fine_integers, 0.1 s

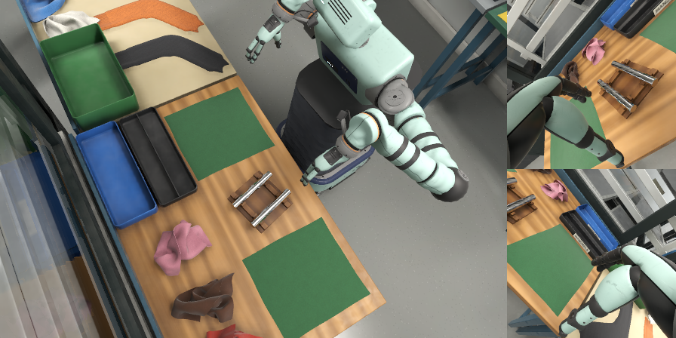R 428 -95 1043, 0 0 -100, 100 0 0, 81, tips 13 -10 103, 18 89 104, 3 90 105. L 504 272 970, 0 0 -100, -100 0 0, 81, tips 13 10 103, 18 -89 104, 3 -90 105. Base. Camera 964 470 1938, -30 -29 -91, -81 58 8
42795,-9543,104328,-22202,-22208,54,8060,1260,-1032,10331,1784,8896,10429,338,8961,10529,50398,27156,97017,22200,-22176,-20,8060,1270,1033,10331,1782,-8905,10425,346,-8955,10524,0,0,0

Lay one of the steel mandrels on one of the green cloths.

42757,-9589,104356,-22205,-22216,22,8060,1258,-1031,10331,1784,8896,10429,337,8960,10529,50362,27102,97041,22215,-22192,-5,8060,1270,1033,10331,1782,-8905,10425,346,-8955,10524,822,298,-766
